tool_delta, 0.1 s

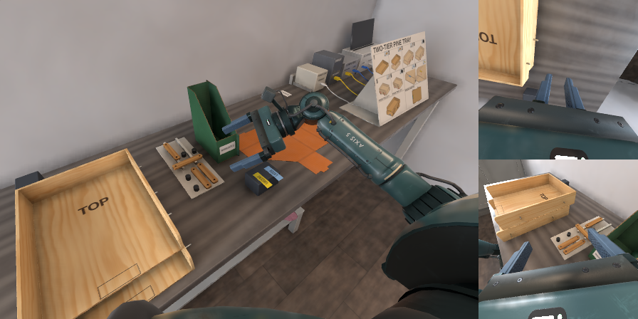R -19 342 428, -89 45 -8, -20 -21 96, 110. L -532 314 212, 0 100 0, -80 0 -60, 26. Base. Head -23 42. Camera 498, 0 67 74, 100 0 0

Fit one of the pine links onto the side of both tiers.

R500500500 L500500500500500500500 B511529499
